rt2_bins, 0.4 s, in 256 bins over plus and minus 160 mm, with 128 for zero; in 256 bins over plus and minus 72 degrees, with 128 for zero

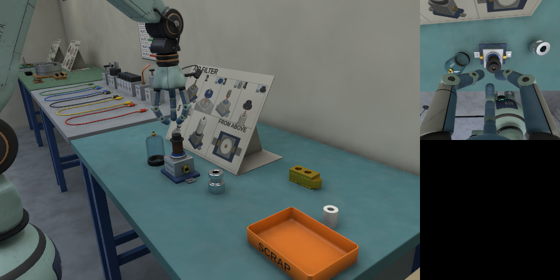R 415 106 170, 0 1 -100, -52 -85 -1, 22, tips 0 -20 145, 16 9 145, -16 9 145. Base. Camera 19 -712 439, 50 79 -35, 83 -55 -6

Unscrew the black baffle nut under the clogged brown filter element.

0 129 122 111 127 128 79 200 128 128 128 128 128 128 128 128 128 128 128 128
